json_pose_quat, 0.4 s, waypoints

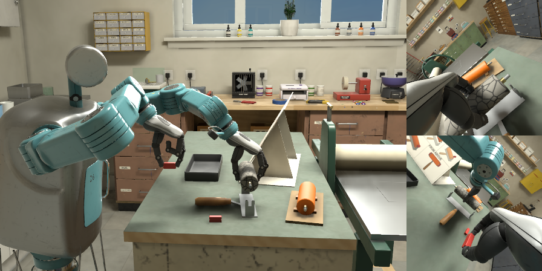R 412 -140 162, 0 0 -100, 100 1 0, 18, tips 16 23 124, 15 66 126, 7 45 62. L 633 -52 92, 0 0 -100, -100 -2 0, 42, tips 15 -16 124, 21 -72 126, 4 -74 125. Base. Camera 551 -1309 511, -4 97 -23, 100 4 -1
{"right": {"position": [0.412, -0.140, 0.162], "rotation": [0.000, 0.704, 0.710, 0.000], "gripper": 0.018, "thumb": [0.016, 0.023, 0.124], "index": [0.015, 0.066, 0.126], "middle": [0.007, 0.045, 0.062]}, "left": {"position": [0.633, -0.052, 0.092], "rotation": [0.000, 0.714, -0.700, 0.000], "gripper": 0.042, "thumb": [0.015, -0.016, 0.124], "index": [0.021, -0.072, 0.126], "middle": [0.004, -0.074, 0.125]}, "base": [0.000, 0.000, 0.000]}

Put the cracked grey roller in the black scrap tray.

{"right": {"position": [0.411, -0.140, 0.162], "gripper": 0.003, "thumb": [0.016, 0.035, 0.122], "index": [0.017, 0.052, 0.122]}, "left": {"position": [0.631, -0.047, 0.106], "gripper": 0.027, "thumb": [0.016, -0.041, 0.119], "index": [0.020, -0.055, 0.121], "middle": [0.004, -0.065, 0.123]}}
